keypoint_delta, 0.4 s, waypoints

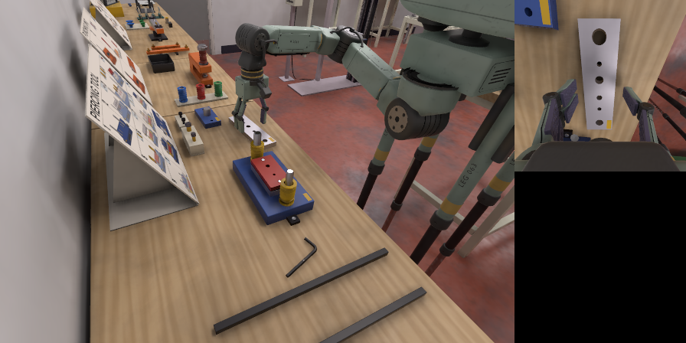R -7 438 773, 0 100 0, 84 0 54, 76. Base. Camera 477, 2 64 77, 100 -3 0

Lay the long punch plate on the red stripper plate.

R499518499499499501499499501 B500500500
